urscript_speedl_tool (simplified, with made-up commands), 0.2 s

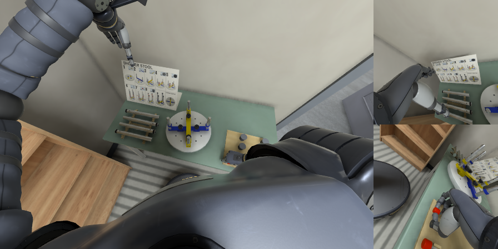R 264 816 159, 1 100 5, -96 -1 28, 2, tips 18 34 106, 19 58 107, 6 44 65, -10 41 58, -21 40 53. L -211 281 447, 0 100 0, 34 0 -94, 96, tips 15 12 123, 21 -106 124, 4 -106 125, -13 -107 122, -28 -104 102. Base. Head -20 62. Camera 820, 0 88 47, 100 0 0

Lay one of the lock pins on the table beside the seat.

right: speedl(in_tool([0.000, 0.000, 0.000, 0.00, 0.00, 0.00]), a=5)
right: rq_move(255)
right: set_thumb([0.000, 0.000, 0.000])
right: set_index([0.000, 0.000, 0.000])
right: set_middle([0.000, 0.005, -0.012])
right: set_ring([0.000, 0.003, -0.005])
right: set_little([-0.002, 0.005, -0.007])
left: speedl(in_tool([0.000, 0.000, 0.000, 0.00, 0.00, 0.00]), a=5)
left: rq_move(0)
left: set_thumb([0.000, 0.000, 0.000])
left: set_index([0.000, 0.000, 0.000])
left: set_middle([0.000, 0.000, 0.000])
left: set_ring([0.000, 0.000, 0.000])
left: set_little([0.000, 0.000, 0.000])
set_base([0.000, 0.000, 0.00])
set_head([0.00, 0.00])
